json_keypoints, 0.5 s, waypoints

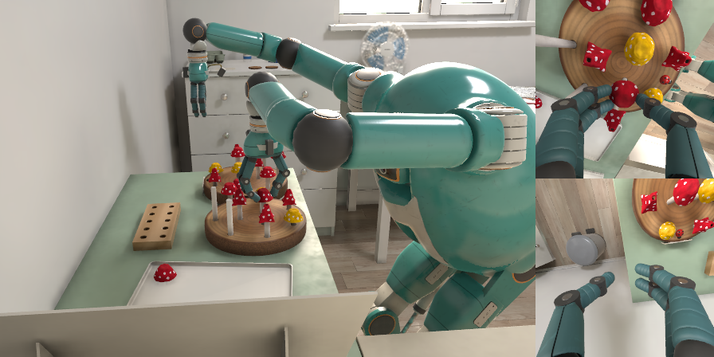R 506 -526 203, -1 0 -100, 29 96 0, 28, tips 0 -23 146, 12 22 146, -12 22 146. L 435 -52 113, 1 1 -100, -99 -11 -1, 31, tips 0 24 145, 12 -26 147, -12 -23 146. Base. Camera 677 874 528, -24 -90 -37, -96 27 -1
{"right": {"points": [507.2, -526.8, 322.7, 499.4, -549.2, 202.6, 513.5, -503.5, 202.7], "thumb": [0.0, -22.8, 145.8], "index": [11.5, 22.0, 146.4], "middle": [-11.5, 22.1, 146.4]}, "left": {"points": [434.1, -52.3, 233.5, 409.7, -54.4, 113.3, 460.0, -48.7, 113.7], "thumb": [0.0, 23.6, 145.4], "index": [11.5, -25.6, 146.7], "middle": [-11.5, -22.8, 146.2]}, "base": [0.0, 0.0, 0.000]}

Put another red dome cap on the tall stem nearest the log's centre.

{"right": {"thumb": [0.0, -23.5, 145.7], "index": [11.5, 22.3, 146.4], "middle": [-11.5, 22.6, 147.1]}, "left": {"points": [434.1, -52.2, 232.8, 406.7, -54.6, 112.6, 463.1, -48.2, 113.0], "thumb": [0.0, 27.3, 145.6], "index": [11.5, -29.0, 146.9], "middle": [-11.5, -26.0, 146.3]}, "base": [-0.1, 0.1, 0.000]}
